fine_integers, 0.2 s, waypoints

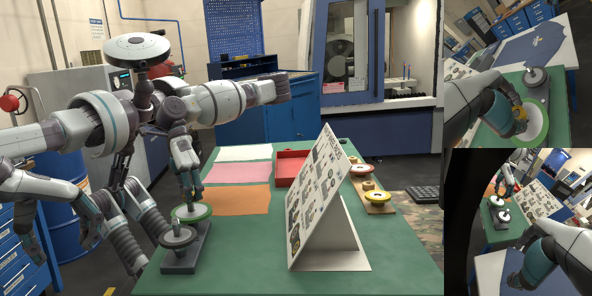R 583 -656 227, 0 -1 -100, 32 95 -1, 58, tips 21 18 154, 30 97 155, 6 97 155. L 504 -225 135, -3 1 -100, -88 47 4, 31, tips 22 -30 154, 30 -81 154, 6 -82 154. Base. Camera 1184 -946 546, -57 77 -28, 82 57 -11
58255,-65573,22683,5016,31004,-111,5844,2147,1834,15365,3026,9728,15490,567,9709,15479,50445,-22518,13542,16040,-26746,-455,3110,2212,-3014,15364,3005,-8125,15439,629,-8204,15435,0,0,0

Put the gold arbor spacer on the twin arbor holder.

58294,-65575,22662,5017,31009,-111,5880,2154,1811,15365,3023,9747,15491,571,9715,15475,50538,-22559,12900,16051,-26746,-443,1596,2257,-4159,15069,2959,-7582,15265,662,-7795,15299,-4,-3,1
